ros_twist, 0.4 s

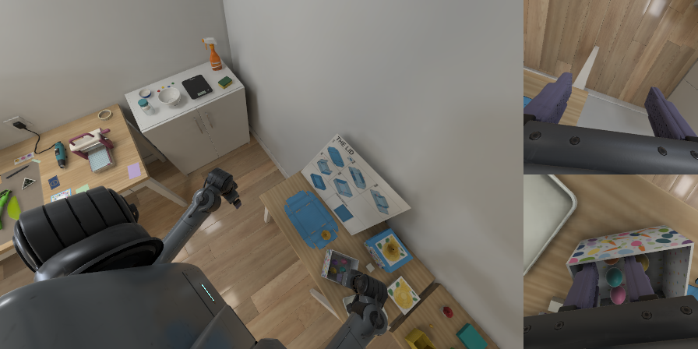R 376 -293 55, 0 0 -100, -40 92 0, 34. L 258 296 181, 0 0 -100, 0 100 0, 94. Base. Camera 202 42 936, 29 28 -92, 71 -71 0

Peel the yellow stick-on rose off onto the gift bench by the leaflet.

right_twist: {linear: {x: 0.000, y: 0.000, z: 0.140}, angular: {x: 0.00, y: 0.00, z: 0.00}}
right_gripper: {position: 0.034}
left_twist: {linear: {x: 0.000, y: 0.000, z: 0.000}, angular: {x: 0.00, y: 0.00, z: 0.00}}
left_gripper: {position: 0.094}
cmd_vel: {linear: {x: 0.000, y: 0.000}, angular: {z: 0.000}}
